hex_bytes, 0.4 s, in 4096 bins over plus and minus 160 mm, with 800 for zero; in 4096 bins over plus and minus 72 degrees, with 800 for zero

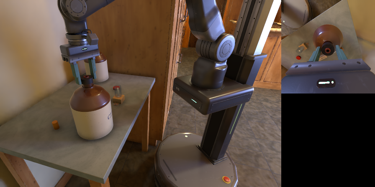R -195 225 503, 0 100 0, -63 0 -77, 51. Camera 460, 0 50 87, 100 0 0

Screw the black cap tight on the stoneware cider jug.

7FE7FB807800800800B94
